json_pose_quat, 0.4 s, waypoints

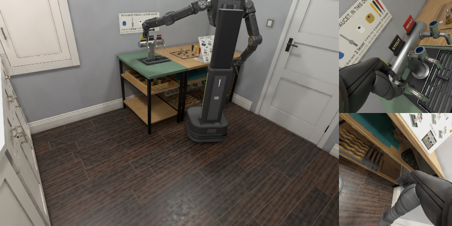R 163 -301 721, -7 -18 -98, 99 13 -10, 81, tips 13 -10 103, 18 89 104, 3 90 105, -11 90 102, -24 88 86. L 373 689 1000, 0 0 -100, -100 -6 0, 10, tips 12 -23 104, 13 -55 106, 5 -37 57, -9 -34 52, -18 -33 46. Base. Camera -1855 707 1515, 83 -12 -55, -11 -99 5
{"right": {"position": [0.163, -0.301, 0.721], "rotation": [0.033, 0.653, 0.751, -0.093], "gripper": 0.081, "thumb": [0.013, -0.010, 0.103], "index": [0.018, 0.089, 0.104], "middle": [0.003, 0.090, 0.105], "ring": [-0.011, 0.090, 0.102], "little": [-0.024, 0.088, 0.086]}, "left": {"position": [0.373, 0.689, 1.000], "rotation": [0.001, 0.729, -0.684, 0.000], "gripper": 0.010, "thumb": [0.012, -0.023, 0.104], "index": [0.013, -0.055, 0.106], "middle": [0.005, -0.037, 0.057], "ring": [-0.009, -0.034, 0.052], "little": [-0.018, -0.033, 0.046]}, "base": [0.000, 0.000, 0.000]}

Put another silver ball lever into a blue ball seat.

{"right": {"position": [0.163, -0.300, 0.721]}, "left": {"position": [0.373, 0.689, 1.005], "thumb": [0.013, -0.022, 0.104], "middle": [0.005, -0.036, 0.061], "ring": [-0.009, -0.034, 0.055], "little": [-0.018, -0.033, 0.049]}}
